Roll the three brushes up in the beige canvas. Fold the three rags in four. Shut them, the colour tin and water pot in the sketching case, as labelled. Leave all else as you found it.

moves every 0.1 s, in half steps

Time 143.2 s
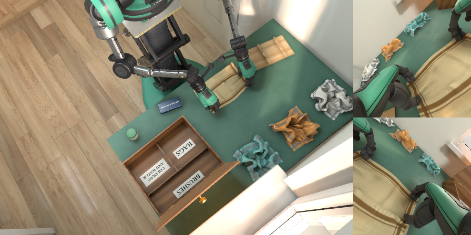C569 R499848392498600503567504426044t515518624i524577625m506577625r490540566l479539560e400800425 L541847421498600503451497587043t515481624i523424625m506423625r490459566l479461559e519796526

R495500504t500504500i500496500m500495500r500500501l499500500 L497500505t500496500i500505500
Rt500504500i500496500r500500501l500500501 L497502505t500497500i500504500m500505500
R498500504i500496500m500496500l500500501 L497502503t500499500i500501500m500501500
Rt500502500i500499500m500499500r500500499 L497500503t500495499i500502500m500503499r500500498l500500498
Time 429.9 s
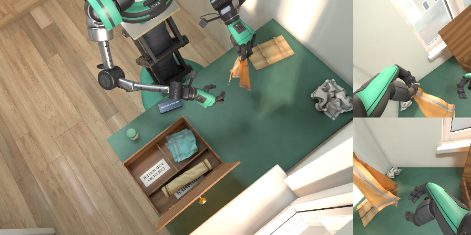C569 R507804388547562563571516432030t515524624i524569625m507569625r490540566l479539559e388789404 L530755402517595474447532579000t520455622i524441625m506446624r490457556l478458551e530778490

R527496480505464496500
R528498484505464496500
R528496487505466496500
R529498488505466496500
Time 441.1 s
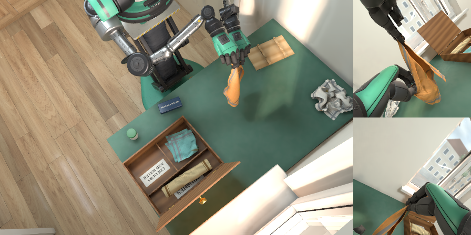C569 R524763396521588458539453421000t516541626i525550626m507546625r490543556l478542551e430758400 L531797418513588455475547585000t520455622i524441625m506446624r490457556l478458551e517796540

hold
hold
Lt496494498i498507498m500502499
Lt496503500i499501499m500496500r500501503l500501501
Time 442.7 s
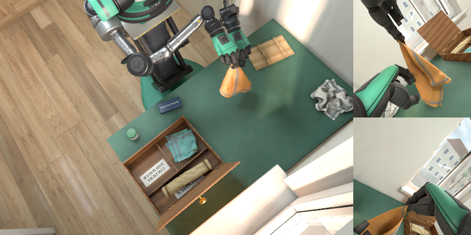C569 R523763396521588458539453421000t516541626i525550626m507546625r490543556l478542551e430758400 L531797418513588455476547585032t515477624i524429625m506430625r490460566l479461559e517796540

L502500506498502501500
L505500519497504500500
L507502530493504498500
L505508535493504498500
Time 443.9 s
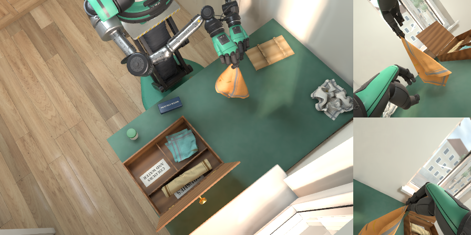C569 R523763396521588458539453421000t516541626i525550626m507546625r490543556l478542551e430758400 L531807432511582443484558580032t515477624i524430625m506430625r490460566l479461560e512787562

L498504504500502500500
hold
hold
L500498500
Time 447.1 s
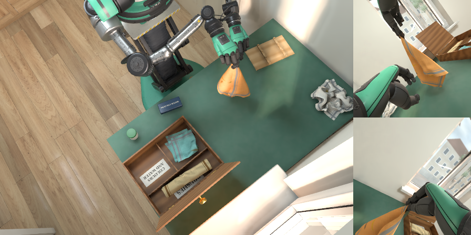C569 R523763396521588458539453421000t516541626i525550626m507546625r490543556l478542551e430758400 L531807432511582443484558580032t515477624i524430625m506430625r490460566l479461560e513786563

hold
hold
hold
hold
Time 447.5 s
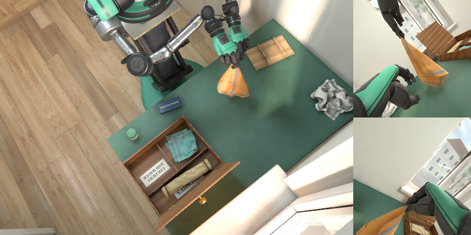C569 R523763396521588458539453421000t516541626i525550626m507546625r490543556l478542551e430758400 L531807432511582443484558580032t515477624i524430625m506430625r490460566l479461560e513786563

hold
hold
hold
hold
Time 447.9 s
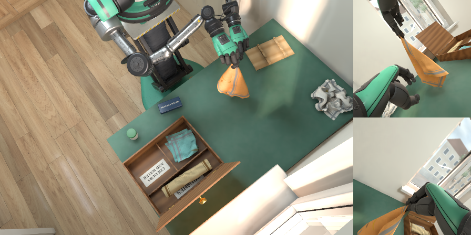C569 R523763396521588458539453421000t516541626i525550626m507546625r490543556l478542551e430758400 L531807432511582443484558580032t515477624i524430625m506430625r490460566l479461560e513786563

hold
hold
hold
hold
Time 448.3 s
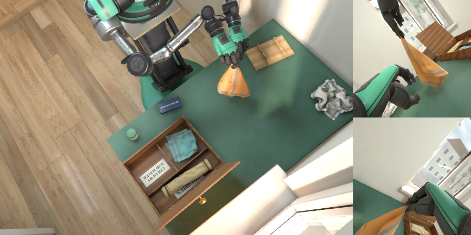C569 R523763396521588458539453421000t516541626i525550626m507546625r490543556l478542551e430758400 L531807432511582443484558580032t515477624i524430625m506430625r490460566l479461560e513786563

R507498496500502500500 L479504494508496491500
R515498493500504500500 L459506485514494483500
R519496492500504500500 L448504478518492477500
R518496490500504500500 L451506476518492477500
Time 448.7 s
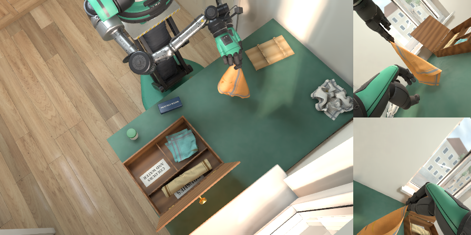C569 R526763395520588457537453420000t516541626i525550626m507546625r490543556l478542551e432757402 L525808430521584451487553584032t515477624i524430625m506430625r490460566l479461560e505794557

R518498490500504500500 L454508473518490477500
R519498492500504500500 L454508470518492477500
R519498492500504500500e515486508 L456508466516492476500
R519498492500504500500e515480506 L459508464518492475500
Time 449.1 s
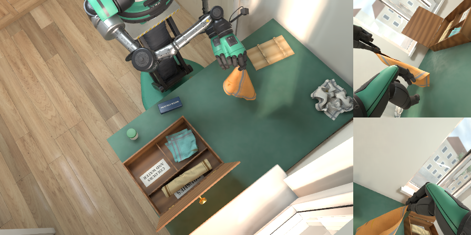C569 R530763393518588457535453419000t516541626i525550626m507546625r490543556l478542551e436755404 L516810424540584464490543590032t515477624i524430625m506430625r490460566l479461560e496804545

R519498492e514478504 L462510461519492476500
R519498492499504498500e514478507 L467510460518492477500
R519498492499504498500e515478508 L470510458518492477500
R519498492500504500500e512480508 L471510456518492477500e488510427
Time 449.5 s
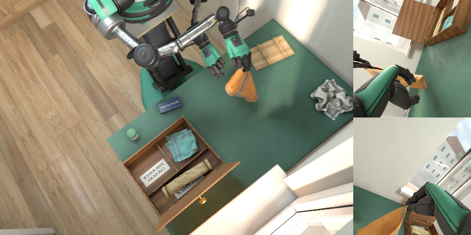C569 R534762391517588456532453418000t516541626i525550626m507546625r490543556l478542551e438750405 L510811417554581476491534594032t515477624i524430625m506430625r490460566l479461560e489809531

R512500495e509488505 L474510454518492477500e510504424
L480510451516492479500e521496422
L485510448516492479500e523492421
L488510448518492477500e521488420
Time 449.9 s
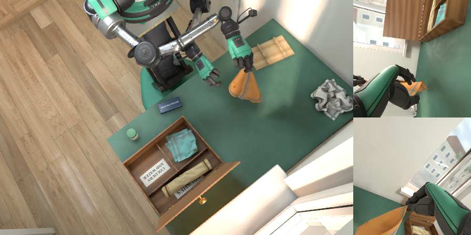C569 R535762390517588456532453418000t516541626i525550626m507546625r490543556l478542551e440749406 L506813407567573489490524597032t515477624i524430625m506430625r490460566l479461560e491809514

L493510448518492477500e519482419
L496510449518492477500e507482424
L502508449516492479500
L505508449516492479500
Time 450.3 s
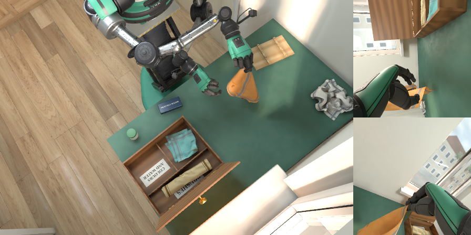C569 R535762390517588456532453418000t516541626i525550626m507546625r490543556l478542551e439749406 L506815396580560504486512598032t515477624i524430625m506430625r490460566l479461560e493805498

L507508450518494477500
L510508450518494477500e498468432
L516508453516492479500e508460431
L518506456516492482500e509458435
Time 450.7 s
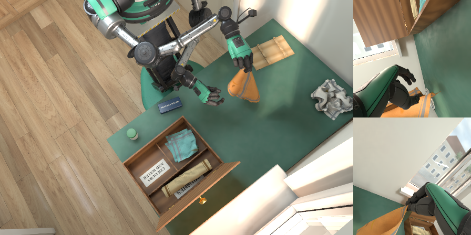C569 R535762390517588456532453418000t516541626i525550626m507546625r490543556l478542551e439749406 L509816386588544515482503598032t515477624i524430625m506430625r490460566l479461560e491799484

L514504473511496488500e505472459
hold
hold
hold
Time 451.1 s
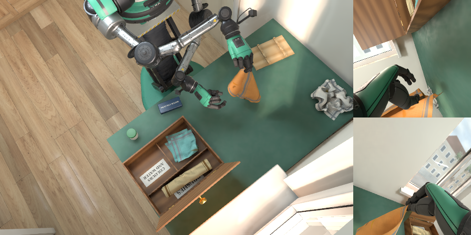C569 R535762390517588456532453418000t516541626i525550626m507546625r490543556l478542551e439749406 L510816384590541518481500598032t515477624i524430625m506430625r490460566l479461560e492795478

hold
hold
hold
hold
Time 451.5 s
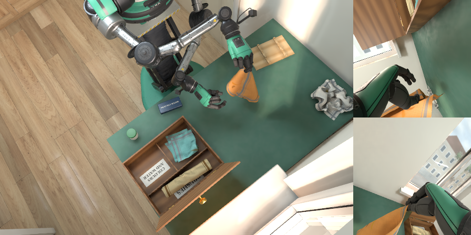C569 R535762390517588456532453418000t516541626i525550626m507546625r490543556l478542551e439749406 L510817384590541517481500598032t515477624i524430625m506430625r490460566l479461560e492795479

hold
hold
hold
hold
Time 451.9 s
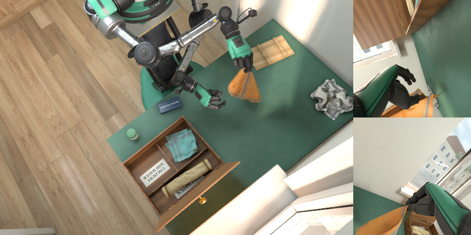C569 R535762390517588456532453418000t516541626i525550626m507546625r490543556l478542551e439749406 L510817384590541517481500598032t515477624i524430625m506430625r490460566l479461560e492795479

hold
hold
hold
hold
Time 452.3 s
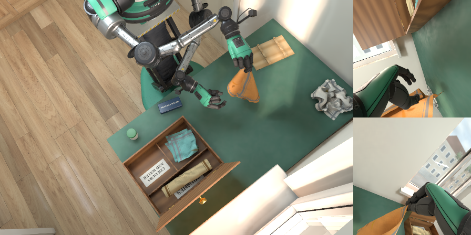C569 R535762390517588456532453418000t516541626i525550626m507546625r490543556l478542551e439749406 L510817384590541517481500598032t515477624i524430625m506430625r490460566l479461560e492795479

hold
hold
hold
hold
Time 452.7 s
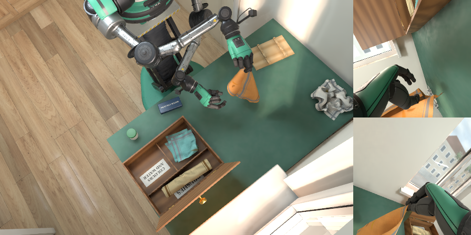C569 R535762390517588456532453418000t516541626i525550626m507546625r490543556l478542551e439749406 L510817384590541517481500598032t515477624i524430625m506430625r490460566l479461560e492795479

hold
hold
hold
hold
hold
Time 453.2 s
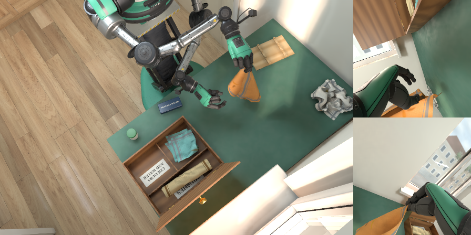C569 R535762390517588456532453418000t516541626i525550626m507546625r490543556l478542551e439749406 L510817384590541517481500598032t515477624i524430625m506430625r490460566l479461560e492795479

hold
hold
hold
hold
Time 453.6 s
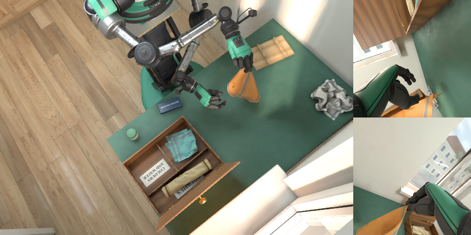C569 R535762390517588456532453418000t516541626i525550626m507546625r490543556l478542551e439749406 L510817384590541517481500598032t515477624i524430625m506430625r490460566l479461560e492795479

hold
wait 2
L507500505500512497500e530502517
L513500510499526496500t500501500m500499500e559506537
L518502516500532497500e568508550
